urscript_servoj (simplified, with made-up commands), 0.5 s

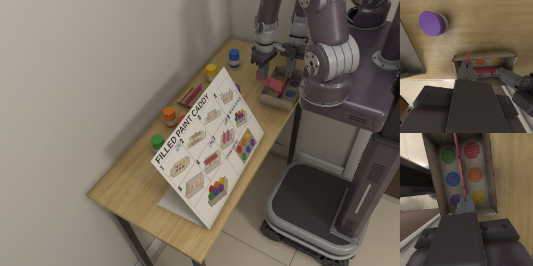R joints 11 8 93 76 66 26 -171, 271 -140 44, -4 42 -91, 100 8 -1, 2. L joints -38 29 39 96 -2 15 28, 332 -22 110, 0 1 -100, -20 -98 -1, 2. Torso joints 778. Base. Camera -81 922 969, 41 -51 -75, -84 -53 -10
right: servoj([0.1989, 0.1401, 1.6151, 1.3216, 1.1484, 0.4592, -2.9859])
right: rq_move(250)
left: servoj([-0.6655, 0.5088, 0.6851, 1.6797, -0.0347, 0.2683, 0.4926])
left: rq_move(250)
set_torso([0.778])
set_base([0.000, 0.000, 0.0000])

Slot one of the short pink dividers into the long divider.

right: servoj([0.1989, 0.1411, 1.6147, 1.3209, 1.1482, 0.4596, -2.9855])
right: rq_move(255)
left: servoj([-0.7880, 0.5076, 0.7199, 1.7036, -0.0014, 0.2087, 0.8579])
left: rq_move(255)
set_base([0.000, 0.000, 0.0001])
